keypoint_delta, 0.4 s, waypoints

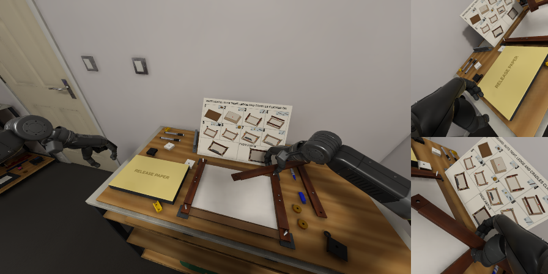R 280 440 388, 1 100 0, -26 0 96, 26, tips 15 26 124, 23 67 125, 7 67 126, -10 43 56, -22 42 51. L -398 394 385, 0 100 0, -61 0 -79, 40, tips 15 -19 124, 24 -74 126, 7 -74 126, -10 -40 66, -21 -39 60. Base. Head 0 30. Camera 530, 0 59 81, 100 0 0

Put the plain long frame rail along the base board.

R420500533487501513514501486t501516496i499493498m499492497r500500500l500500500 L500500500502500504497500497t500500500i500500500m500500500r500500500l500500500 E499500
